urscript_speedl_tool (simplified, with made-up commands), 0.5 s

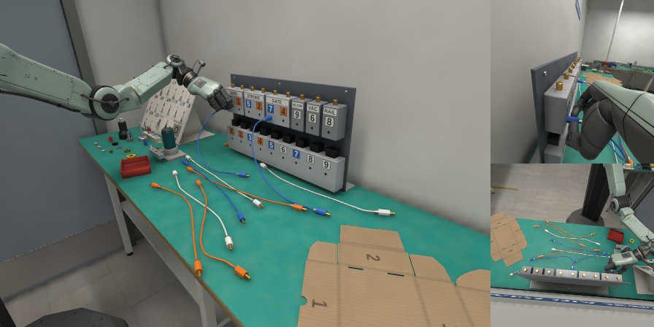R -79 265 1096, 52 84 15, 52 -18 -83, 0, tips 19 43 127, 24 69 131, 8 54 76, -14 51 67. Base. Camera 1194, -2 41 91, 100 5 0

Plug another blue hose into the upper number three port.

speedl(in_tool([-0.022, 0.006, -0.015, 0.00, 0.01, 0.00]), a=5)
rq_move(255)
set_thumb([-0.011, -0.032, 0.017])
set_index([-0.008, 0.034, 0.022])
set_middle([0.000, 0.000, 0.000])
set_ring([0.000, 0.000, 0.000])
set_base([0.001, 0.000, 0.000])
